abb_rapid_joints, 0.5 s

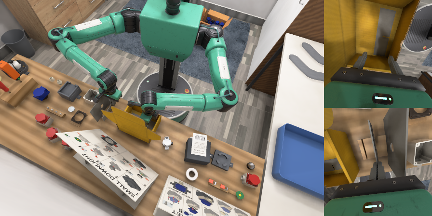R joints 94 46 -92 112 -91 92 75, 540 -209 79, 3 -6 -100, -16 -99 6, 2. L joints 86 20 -81 92 -94 98 -28, 593 25 84, 0 0 -100, -99 17 0, 65. Torso joints 512. Base. Camera 965 154 964, -47 -8 -88, -26 97 5
T_ROB_R: MoveAbsJ [94.0,46.3,-92.4,112.5,-90.8,91.8,75.2], vmax, fine, tool0;
T_ROB_R: g_MoveTo 2.0;
T_ROB_L: MoveAbsJ [85.7,19.9,-80.8,91.9,-94.2,97.5,-28.2], vmax, fine, tool0;
T_ROB_L: g_MoveTo 64.8;
Set_torso [512.2];
Set_base [0.0,0.0,0.0];

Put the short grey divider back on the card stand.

T_ROB_R: MoveAbsJ [93.4,46.4,-92.6,112.7,-91.4,91.4,75.3], vmax, fine, tool0;
T_ROB_R: g_MoveTo 0.0;
T_ROB_L: MoveAbsJ [82.3,20.4,-82.8,92.5,-97.4,94.1,-27.8], vmax, fine, tool0;
